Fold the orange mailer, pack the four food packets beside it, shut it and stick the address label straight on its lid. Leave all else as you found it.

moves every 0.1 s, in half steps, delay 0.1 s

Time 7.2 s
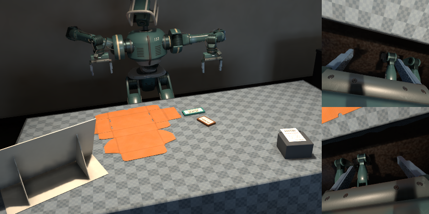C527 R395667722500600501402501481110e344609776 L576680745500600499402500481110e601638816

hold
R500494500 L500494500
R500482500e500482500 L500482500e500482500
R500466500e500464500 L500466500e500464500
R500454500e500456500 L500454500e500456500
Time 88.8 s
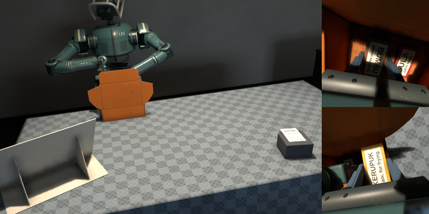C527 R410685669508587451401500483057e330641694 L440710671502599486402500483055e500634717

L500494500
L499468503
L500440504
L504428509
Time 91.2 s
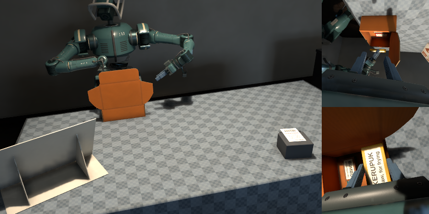C527 R410685669508587451401500483057e330641694 L483661671414551498499495400046e534630748

L484490407523462529500
L488494442514476518500
L494500481
hold
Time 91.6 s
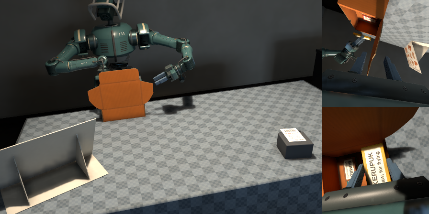C527 R410685669508587451401500483057e330641694 L481659658409539488517508402046e529633741

hold
hold
hold
R527512491
R551528483
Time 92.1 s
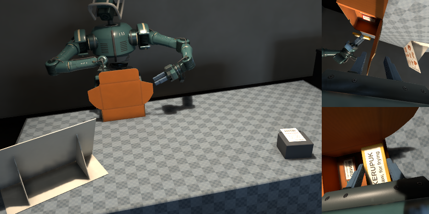C527 R412686668508587451401500483057e332642693 L481659658409539487517507402046e529633741

R544548486500502500500
R525564492e522526501
R508574494e508530508
R502574495e502532510
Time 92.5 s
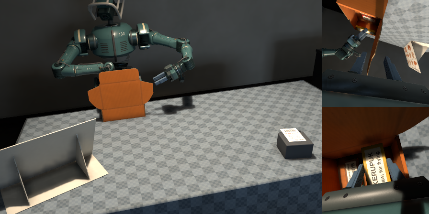C527 R418699666508587450401499484057e339647693 L481659658409539487517507402046e529633741

R499560498e501526508
R500542500
R501530502
R500520500
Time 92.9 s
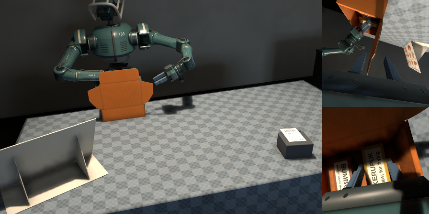C527 R418710666508587450401500484057e339652695 L481659658409539487517507402046e529633741

R500512500
R499506503502502499500
hold
R499504503503500501500
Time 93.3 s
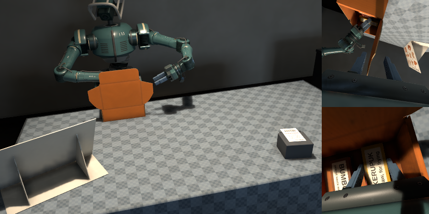C527 R418711666508586450401500485057e339653695 L481659658409539487517507402046e529633741

R498504501503500501513
hold
R500496500
R502468504
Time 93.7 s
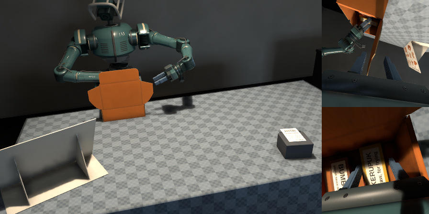C527 R418711666508587450401500485070e339653695 L481659658409539487517507402046e529633741

R498440505
R491430510e487464490
R485434515
R470428517
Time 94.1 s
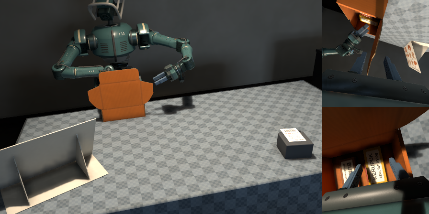C527 R417697668508587451401500485070e337646693 L481659658409539487517507402046e529633741

R462420518500500500460
R474408511502500499460
R491398504503500501460e500446489
R498394501503500503460e505440487 L502500499
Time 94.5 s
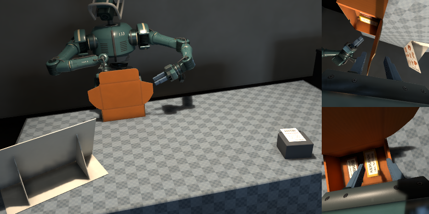C527 R411677670508587451401501484048e332637693 L481659658409539487517507402046e529633741

R502390499505500502460e514440487
R507394495504500500461e519442490
R512396488504500500500e518422492 Le500500500
R523400477e528418495
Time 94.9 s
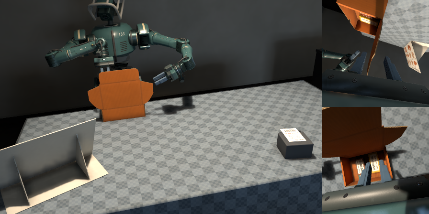C527 R412653669508589454401500484012e335622690 L481659658409539487517507402046e529633741

R536406467503500501500e540414498
R550422455504500500500e556432498
R560432442504500500500e571450498
R567446437
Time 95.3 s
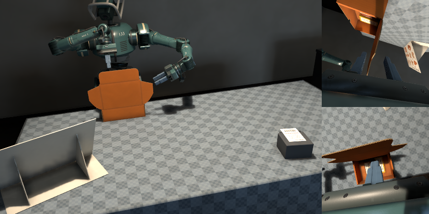C527 R423635659507590457401500484000e347608690 L481659658409539487517507402046e529633741

R565454438503498501500
R538474462
R512492486
hold
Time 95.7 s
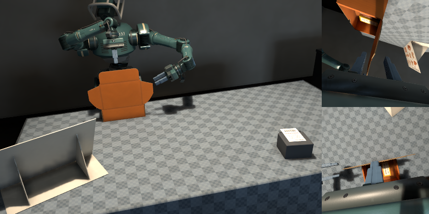C527 R432628651507591459401500484000e359603691 L481659658409539487517507402046e529633741

hold
hold
hold
R504512474 L461516495496500500500
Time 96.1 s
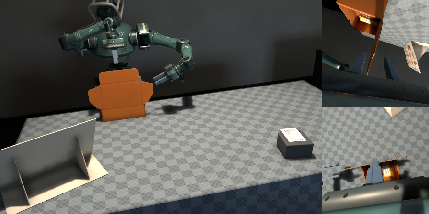C527 R432629651507591458401500484000e359604691 L481659658409539487517507402046e529633741

R507526451 L426530490493502499482
R506542458 L424532491496502500500e487508484
R502548480 L443524494498500501460e489508489
R501546497 L469510498496500500500e495504493
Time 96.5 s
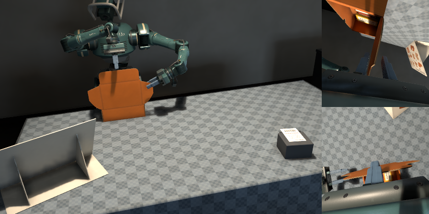C527 R433637643507591459401500484000e361608690 L466665656409539487516504401023e526636738

R501540506 L490504502e501502502
R496524517 L499500503
R495506528
R494498546
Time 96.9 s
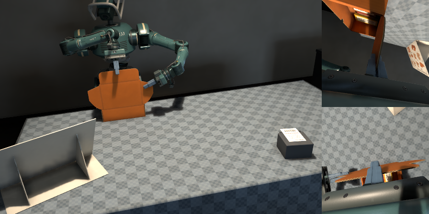C527 R433642647507591458401500484000e358611689 L465665656409539486516502401002e527636738

R492500558
R492512562e480500500
R492528558
R491546545
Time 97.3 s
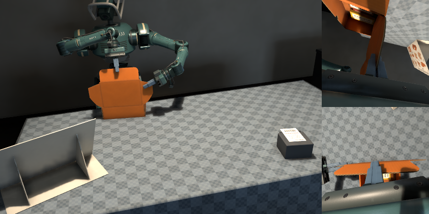C527 R431644659507590457401500484000e354612689 L465665657409539487515501401002e526636738

R493560535
R496566521
R500564511503500501500
R501560497
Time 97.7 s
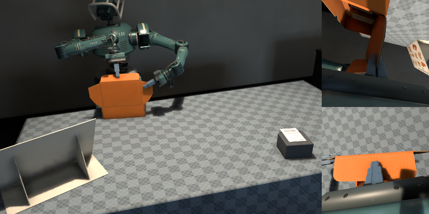C527 R430656664507590457401500484000e352618688 L465665657409539487515501401002e526636738

R501556487
R503552477
R506552469
R507548460e508518499
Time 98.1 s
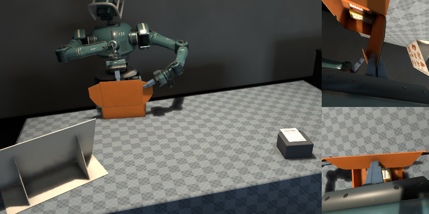C527 R430663661507590457401500484000e351622688 L465665656409539486516501401002e526636738

R504532464e506508499 L503500501
R499502503
R493472544
R492448553
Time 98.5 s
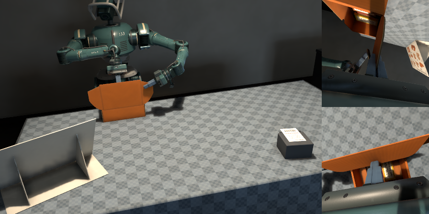C527 R431665661507591458401500484000e352623688 L465665656409539486516502401002e527636738

R488440544499496498540
R465450545493472490540 L500500500500500500500
R439466552488450481540
R432480535486450482534e369514534
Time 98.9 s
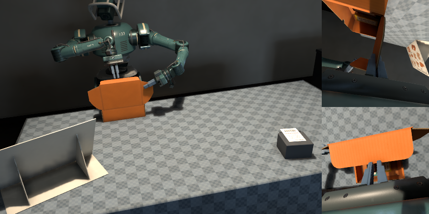C527 R425656670518588457405504470014e345620689 L465665656409539486516502401002e527636739

R441490510490460487500e386518540
R448496496491464489500e401520544
R447496494491466489500e406518551
R447496494493468488500
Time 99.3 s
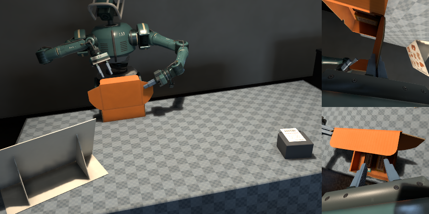C527 R411653672543581460421511439044e314624700 L465665656409539486516502401002e527636739

R449496491493468488500
R448496490491466489500
R447496488491466489500
R448500485491466489500
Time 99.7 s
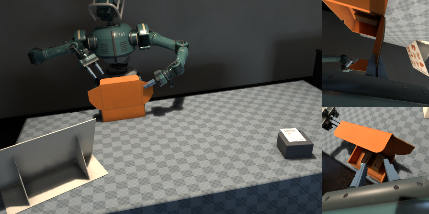C527 R399652670559574468440514421044e298628713 L465665656409539486516502401002e527636739

R451500482491466489500
R452500479491468489500
R456502478491468489500
R467506468491466489500
